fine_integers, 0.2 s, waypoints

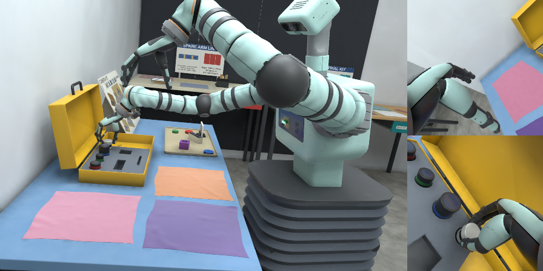R 673 -318 73, 0 -2 -100, 99 11 0, 29, tips 12 17 104, 18 57 105, 4 60 105. L 548 154 372, 0 0 -100, -100 0 0, 81, tips 13 10 103, 18 -89 104, 3 -90 105. Base. Camera 566 955 488, -19 -94 -28, -98 17 11
67335,-31796,7310,20907,23276,-246,2855,1227,1734,10440,1842,5724,10534,411,5973,10545,54830,15377,37159,22214,-22193,-30,8060,1271,1030,10332,1784,-8902,10427,343,-8951,10525,0,0,0

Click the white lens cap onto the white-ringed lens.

67334,-31854,7518,20918,23276,-258,1414,1226,3333,10140,1640,4922,10329,406,5270,10344,54824,15372,37150,22221,-22200,-16,8060,1270,1030,10332,1784,-8902,10427,343,-8951,10525,4,9,1
